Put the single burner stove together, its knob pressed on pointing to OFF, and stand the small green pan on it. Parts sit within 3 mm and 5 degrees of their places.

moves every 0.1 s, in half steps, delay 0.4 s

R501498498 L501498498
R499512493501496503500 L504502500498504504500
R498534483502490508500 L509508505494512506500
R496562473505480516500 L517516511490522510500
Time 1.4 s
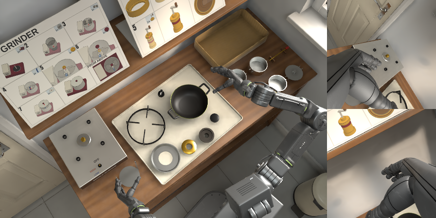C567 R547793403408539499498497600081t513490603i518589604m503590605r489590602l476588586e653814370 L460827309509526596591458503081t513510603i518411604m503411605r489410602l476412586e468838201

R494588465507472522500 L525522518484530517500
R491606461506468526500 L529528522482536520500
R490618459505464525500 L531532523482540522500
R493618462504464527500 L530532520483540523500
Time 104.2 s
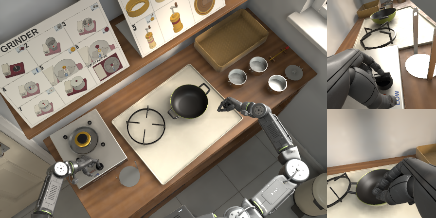C567 R561853396426564479471499596000t508538603i518538603m505537558r492535551l482534547e622817313 L414880331537591480446503416028t512490605i514435605m505463562r492466555l482467550e384819252

R440522492501510498500t502486502i498517502m500500504r500499504 L521452527498496511500t500495499i500505499
R425528485499514497500t502488501m500500504r500499503l500500503 L540440557503490518500t501489498i502513497m500500498r500500498l500500498
R416532480499518497500t501493500 L563450582507484523500t501484495i502517495m500500497
R414536481501518498500t501497500i498503500 L575468601510480527500t500501501i499499501m500500501r500500501l500500501e523466586
R409538485501518498500 L580480611511478528500t500505501i499494502m500500502
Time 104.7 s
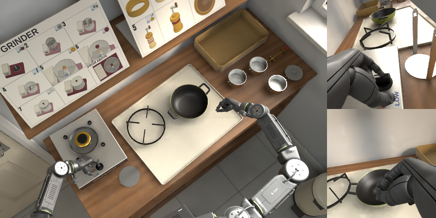C567 R558855396426564480473500596000t508535604i517540604m505537559r492534552l482533547e622818313 L414879331536591478446501416018t512482605i512439606m505463562r492466555l482467550e384817253

R406540485500518500500t501499500e470480538 L581486617510478530500t500500501i500500501m500500501r500500501l500500501
R407536484500518500500t501500500i499500500e461484545 L579488613511478528500t500501501i500498501m500500501
R410532479500516500500e464506537 L577488609511478528500t500501501
R410532479500516500500t501500500 L578488608513480529500
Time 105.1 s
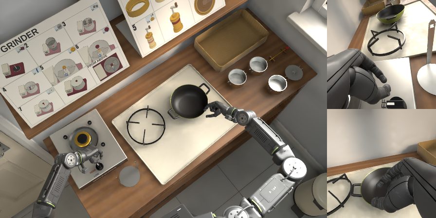C567 R545860394426566486482500598010t510524605i515555605m505537563r492533555l482533550e620818314 L422871344527595483452497412000t513470602i514453603m505464560r492466554l482467549e386813261

R411536481500516500500i499500500 L580488611513480529500
R414540488503520499500 L582488615513478529500
R419544491503520499500 L581492617513478529500m500500499
R430546493503518499500 L569512602514476532500
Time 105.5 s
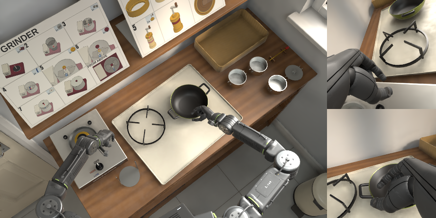C567 R529867392425566493492501600010t511523605i514555605m505537563r492533555l482533550e615817321 L435870363512599490464495407008t513475604i513447605m505464563r492466555l482467550e394806279

R442546495502516501500 L554536581514478532500
R460540497500512500500 L532550552512480526500
R473530498500510500500 L514550527509486520500e556540531
R483518497 L502536508e526538515
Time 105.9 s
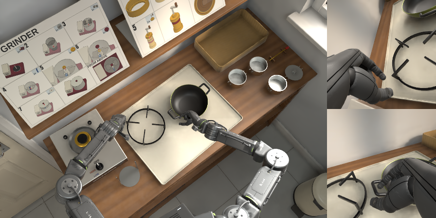C567 R515874390426567501501501600010t512523605i513555605m505537563r492533555l482533550e608828325 L448868383497600497476496403009t513476605i513445606m505463563r492466555l482467550e411801297

L496520500503496507500
hold
R499500497
hold
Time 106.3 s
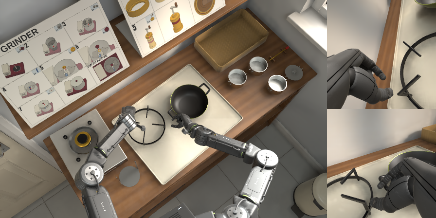C567 R507881390426567506509501600010t512523605i513555605m505537563r492533555l482533550e601837326 L454875395482598501488499401009t513476605i513445606m505463562r492466555l482467550e427805307

hold
hold
hold
hold
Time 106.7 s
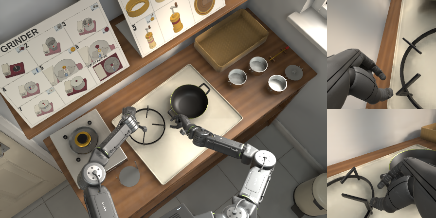C567 R506882390426567507510501599010t512523605i513555605m505537563r492533555l482533550e600839326 L454877395479598502490500401009t513476605i513445606m505463562r492466555l482467550e427808308

L499500495
hold
hold
L499498497
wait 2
R480516498e479506508 L495522497
R463532499501500498500 L490546497
R452542499 L488562497501500498500
R452540502 L485562498
R458534500 L488554497
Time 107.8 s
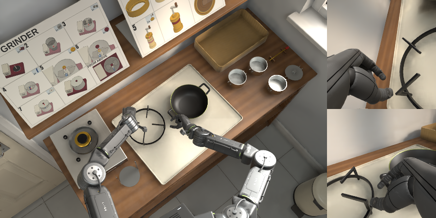C567 R506882390426567507510501599010t512523605i513555605m505537563r492533555l482533550e600839326 L454877395479598502490500401009t513476605i513445606m505463562r492466555l482467550e427808308

R466528498 L490544497
R478518498 L495526497
L497512498
R497502498
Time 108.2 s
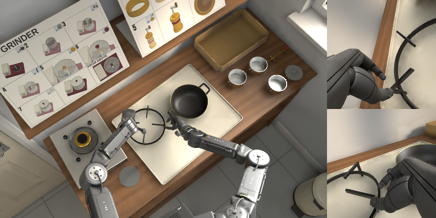C567 R499889390426567507510500599010t512523605i513555605m505537563r492533555l482533550e594843328 L452886395479598502490500401009t513476605i513445606m505463562r492466555l482467550e428813308

hold
hold
hold
hold
